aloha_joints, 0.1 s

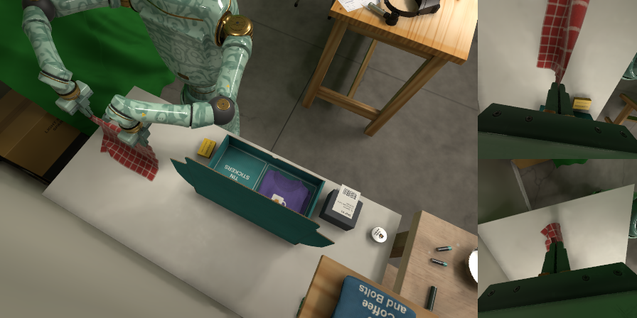R joints 114 30 -102 88 133 -102 -1, 549 -151 975, 1 0 -100, -100 2 -1, 2. L joints 95 23 -75 84 130 -128 16, 552 107 976, 0 0 -100, -100 0 0, 2. Torso joints 266. Base. Camera 792 599 1864, -36 -17 -92, -46 89 2
[1.665, 0.397, -1.303, 1.466, 2.261, -2.240, 0.275, 0.02, 1.987, 0.526, -1.786, 1.543, 2.319, -1.785, -0.012, 0.02, 0.266, 0.000, 0.000, 0.000]

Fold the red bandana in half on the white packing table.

[1.622, 0.440, -1.302, 1.589, 2.249, -2.228, 0.344, 0.00, 1.976, 0.570, -1.799, 1.663, 2.278, -1.744, 0.044, 0.00, 0.265, 0.000, 0.000, 0.000]
